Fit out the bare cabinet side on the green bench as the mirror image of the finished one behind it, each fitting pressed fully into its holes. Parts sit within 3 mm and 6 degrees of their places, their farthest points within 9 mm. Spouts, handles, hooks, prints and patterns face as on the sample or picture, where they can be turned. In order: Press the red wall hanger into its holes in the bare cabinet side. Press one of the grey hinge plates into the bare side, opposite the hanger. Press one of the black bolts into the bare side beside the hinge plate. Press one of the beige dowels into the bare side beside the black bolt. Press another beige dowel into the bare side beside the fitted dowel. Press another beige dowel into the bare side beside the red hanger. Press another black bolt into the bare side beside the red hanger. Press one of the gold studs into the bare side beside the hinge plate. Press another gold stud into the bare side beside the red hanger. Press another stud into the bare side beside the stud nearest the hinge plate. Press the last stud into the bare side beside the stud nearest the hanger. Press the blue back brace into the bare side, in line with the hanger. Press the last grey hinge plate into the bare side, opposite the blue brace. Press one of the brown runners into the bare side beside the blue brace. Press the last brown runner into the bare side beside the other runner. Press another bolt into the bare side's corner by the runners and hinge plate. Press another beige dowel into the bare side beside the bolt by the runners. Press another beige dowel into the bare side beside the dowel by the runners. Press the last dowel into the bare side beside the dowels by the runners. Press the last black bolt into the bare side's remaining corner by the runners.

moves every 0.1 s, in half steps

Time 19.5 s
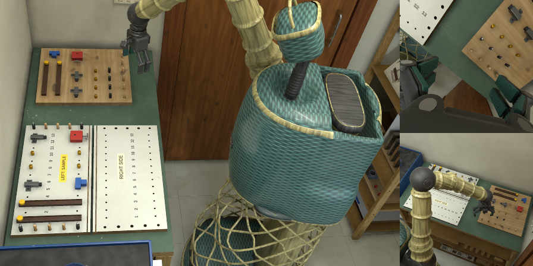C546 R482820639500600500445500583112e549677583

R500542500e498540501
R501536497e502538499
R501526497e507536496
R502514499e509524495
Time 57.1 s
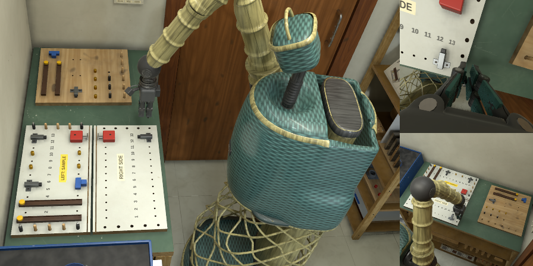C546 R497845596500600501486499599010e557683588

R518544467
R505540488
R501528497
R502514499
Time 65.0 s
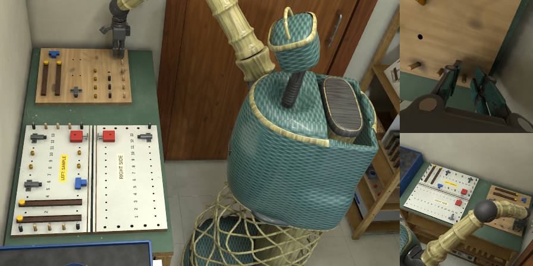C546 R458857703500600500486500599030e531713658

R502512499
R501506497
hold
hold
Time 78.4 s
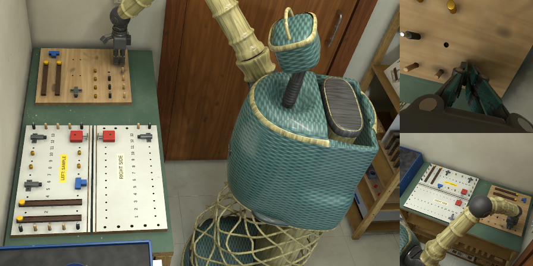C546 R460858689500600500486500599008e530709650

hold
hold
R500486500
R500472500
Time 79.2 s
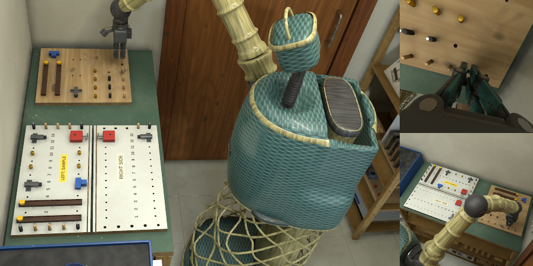C546 R461846684500600500486500599008e536703646

R514468413
R516488400
R515498398
R515500398
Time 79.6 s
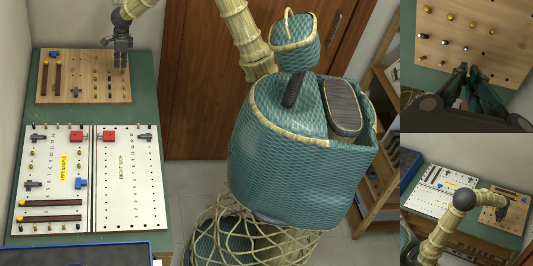C546 R464843663500600501485499599008e539696632

R515500398e507482437
R517498397e506482435
R517498397e508484436
R515500398e508486439
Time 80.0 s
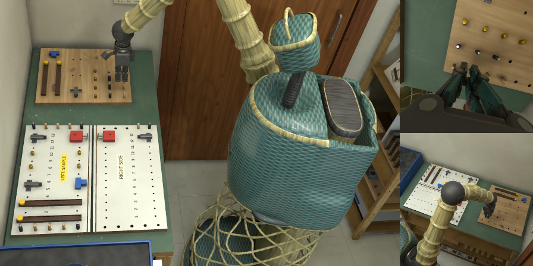C546 R468843640500600501486499599008e540692617

R517502397e510488440
R515500398e513488440
R517498397e512490439
R517498397497502499500e514492438
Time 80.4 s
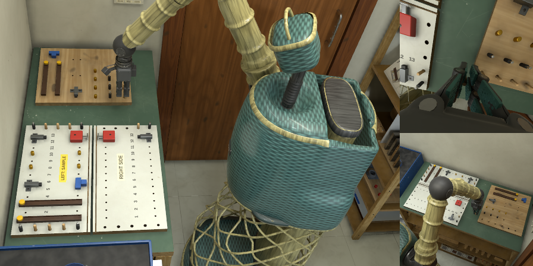C546 R472843618500600501486499599008e543689602

R515500398
R515502398
R514506405
R513516415
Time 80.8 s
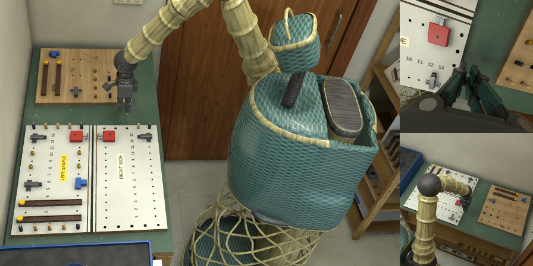C546 R475844597500600500486500599008e546688588

R509532441
R503542469
R500536488
R501524497
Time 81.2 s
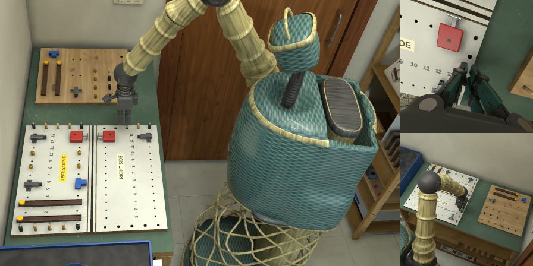C546 R476852590501600500486500599008e541692584

R500510500
R500502500
R500500500
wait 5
R499506498
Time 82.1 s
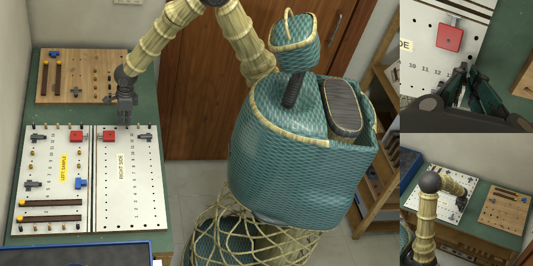C546 R476852590500600500486500599008e540692584

R497510499
R498512501
R500510500
R502512499
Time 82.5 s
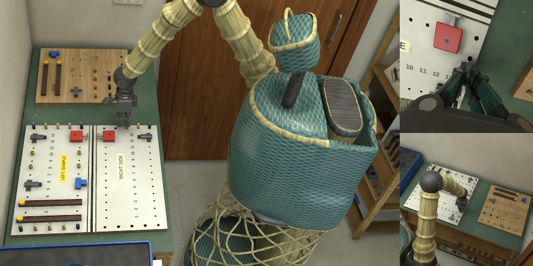C546 R476855590500600500486500599008e538694584

R500512500
R500512500
hold
hold
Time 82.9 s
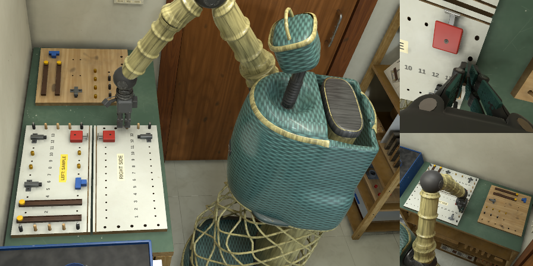C546 R476856590501600500486500599008e537694584

R500510500
R500514500
hold
R500514500501500502514
hold
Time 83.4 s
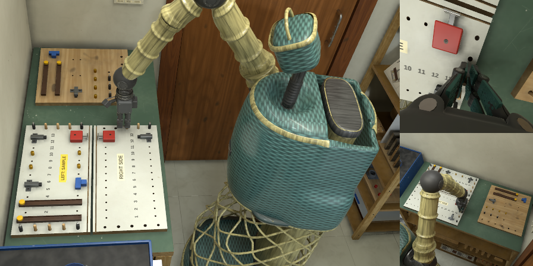C546 R476856590501600500486500599009e537695584

hold
hold
R502494499
R501480497
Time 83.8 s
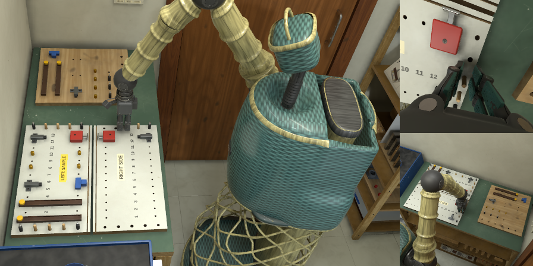C546 R476857590500600500486500599022e536695584

R499468498
R500464500
R500470500
R500484500
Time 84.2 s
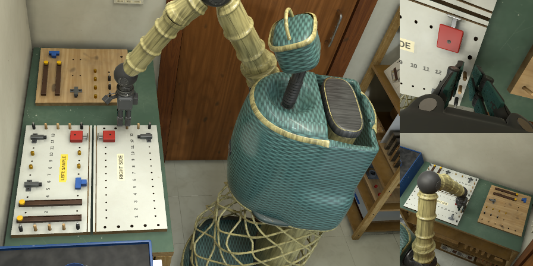C546 R476850590500600500486500599022e541692584

R500494500
hold
R500500500500500500478
hold
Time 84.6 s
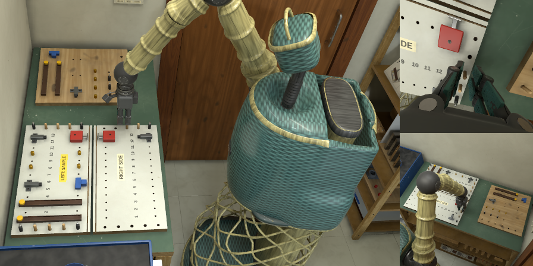C546 R476850590500600500486500599022e542691584

hold
hold
hold
R500508500
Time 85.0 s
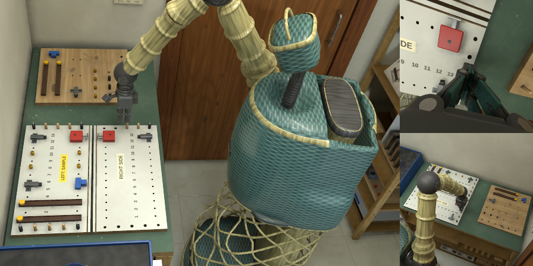C546 R476850590500600500486500599000e542691584

R500518500
R500522500
R500520500
R502528499
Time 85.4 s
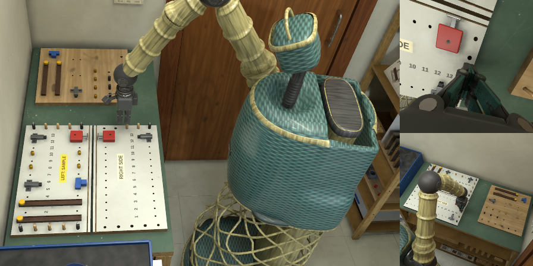C546 R476852590500600500486500599000e540692584

R502534499
R500532500
R500528500
hold
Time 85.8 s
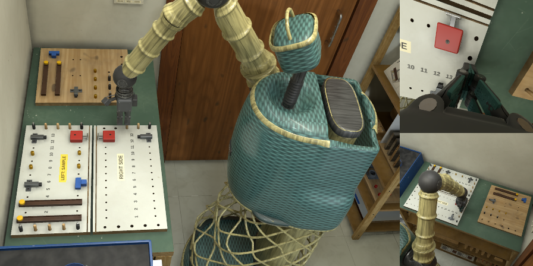C546 R476853590501600500487500599000e538694584

hold
R502512499
R501492502
R499470514
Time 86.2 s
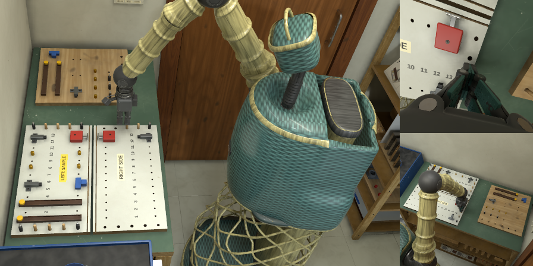C546 R475853590500600500486500599000e539693584

R498454533500500500530e527478517
R492462561e515484535
R487482585e498494554
R482494601e489500563
